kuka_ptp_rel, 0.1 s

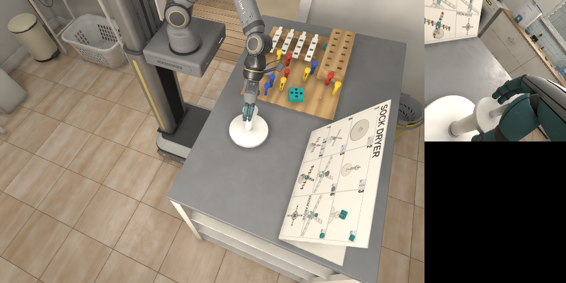R joints -19 35 -54 103 -7 36 65, 453 -266 989, -1 0 -100, 9 -100 -1, 61, tips 12 2 104, 18 76 105, 4 77 105. Torso joints 586. Base. Camera 595 -787 1717, -26 43 -87, 91 40 -7

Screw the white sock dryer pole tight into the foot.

PTP_REL {A1 8.41, A2 -3.62, A3 7.98, A4 1.53, A5 2.04, A6 -3.62, A7 -11.72}
GRIP(61.6)
